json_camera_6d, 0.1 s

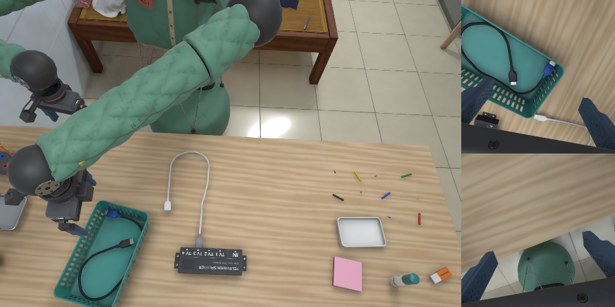R -456 -95 868, -4 46 89, -98 -20 6, 110. L -338 124 698, -3 46 89, -6 -89 46, 110. Camera 869, 4 -46 -89
{"right": {"position": [-0.456, -0.095, 0.868], "rotation": [-0.202, 0.867, -0.456, -0.978, -0.198, 0.057], "gripper": 0.110}, "left": {"position": [-0.338, 0.124, 0.698], "rotation": [-0.998, 0.034, -0.056, -0.056, -0.888, 0.457], "gripper": 0.110}}

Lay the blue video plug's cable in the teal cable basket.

{"done": true}
